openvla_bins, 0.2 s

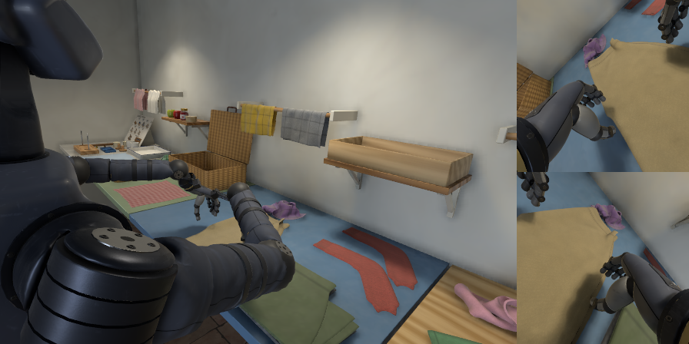R -28 226 973, -5 96 28, 48 -23 85, 56, tips 15 12 124, 21 82 125, 4 82 125, -12 83 121, -27 84 109. L -201 167 1103, -4 96 28, -77 15 -63, 56, tips 15 -11 125, 21 -82 125, 4 -83 125, -12 -83 122, -27 -85 109. Base. Camera 556, 5 -96 -27

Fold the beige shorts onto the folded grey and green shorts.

127 137 132 126 140 132 149 128 128 128 128 128 128 128 128 128 128 128 128 128 128 128 137 138 141 125 142 133 148 128 128 128 128 128 128 128 128 128 128 128 128 128 128 128 128 128 128
